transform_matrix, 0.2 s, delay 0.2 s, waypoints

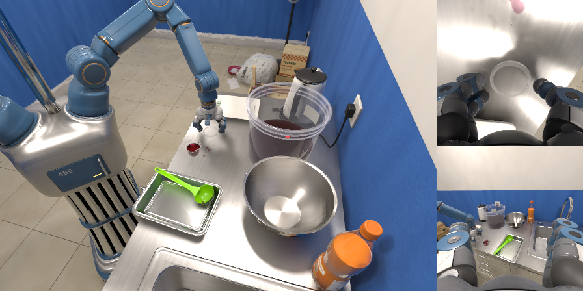R 386 -55 477, 39 92 -7, 91 -40 -12, 115, tips 0 -72 116, 15 70 117, -15 70 117. L 234 529 25, 1 1 -100, -50 -87 -1, 65, tips 0 45 114, 15 -43 115, -15 -43 115. Camera 926 195 701, -61 33 -72, 49 87 -2
right matrix: 0.141 0.908 0.395 0.386 0.015 -0.401 0.916 -0.055 0.990 -0.123 -0.070 0.477; gripper: 0.115; thumb: 0.000 -0.072 0.116; index: 0.015 0.070 0.117; middle: -0.015 0.070 0.117
left matrix: 0.868 -0.497 0.008 0.234 -0.497 -0.868 0.011 0.529 0.001 -0.014 -1.000 0.025; gripper: 0.065; thumb: 0.000 0.045 0.114; index: 0.015 -0.043 0.115; middle: -0.015 -0.043 0.115

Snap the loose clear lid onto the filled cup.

right matrix: 0.142 0.908 0.395 0.385 0.015 -0.401 0.916 -0.055 0.990 -0.124 -0.070 0.477
left matrix: 0.868 -0.497 0.008 0.234 -0.497 -0.868 0.013 0.529 0.001 -0.015 -1.000 0.019; gripper: 0.066; index: 0.015 -0.044 0.115; middle: -0.015 -0.044 0.115
